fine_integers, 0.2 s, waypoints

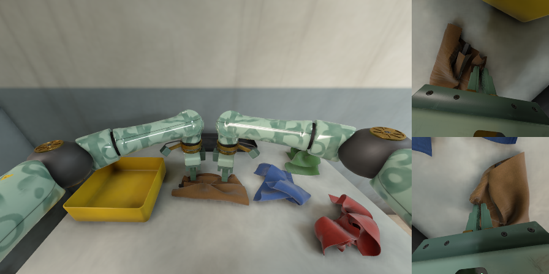R 580 -70 853, -5 0 -100, -98 20 5, 6. L 586 48 853, -5 1 -100, 99 15 -5, 8. Base. Head 0 32. Camera 225 0 1244, 85 0 -52, 0 -100 0
57958,-7006,85292,19638,-24019,-453,551,58649,4781,85283,-20195,-23521,442,799,0,0,0,-2,5513

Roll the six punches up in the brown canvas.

57558,-7006,85092,19602,-24082,-393,35,58249,4781,85083,-20270,-23394,590,0,11,18,-3,-23,5509
